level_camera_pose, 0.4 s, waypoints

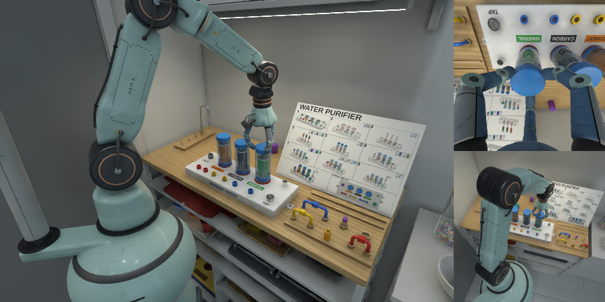R 101 413 777, 1 100 1, -32 0 95, 50, tips 0 -34 146, 25 16 145, -30 20 146. Base. Camera 591, -3 48 88, 100 5 0
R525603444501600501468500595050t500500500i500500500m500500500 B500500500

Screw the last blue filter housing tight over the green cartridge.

R525601444501600500468500595035t500521492i478486489m527482487
